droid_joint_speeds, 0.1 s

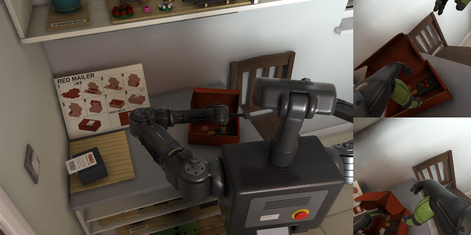R joints 62 73 -65 121 54 -29 101, 513 -184 1001, 26 82 -50, 95 -30 1, 71, tips 15 4 124, 24 89 125, 6 89 125, -10 40 66, -21 39 60. L joints 86 31 -96 116 36 -71 86, 494 15 897, 17 -11 -98, -96 21 -19, 70, tips 15 -4 124, 23 -89 126, 7 -90 125, -10 -40 66, -21 -39 60. Torso joints 364. Base. Camera -445 299 1794, 75 -6 -66, -11 -99 -3

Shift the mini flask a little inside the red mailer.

[0.00, 0.00, 0.00, 0.01, -0.01, -0.01, 0.01, 0.26, 0.000, 0.000, 0.000, 0.000, 0.000, 0.000, 0.000, 0.000, 0.000, 0.000, 0.000, 0.000, 0.000, 0.000, 0.000, -0.14, -0.27, -0.01, -0.60, 0.16, 0.29, -0.25, 0.27, 0.000, 0.000, 0.000, 0.000, 0.000, 0.000, 0.000, 0.000, 0.000, 0.000, 0.000, 0.000, 0.000, 0.000, 0.000, 0.000, 0.000, 0.000, 0.00]
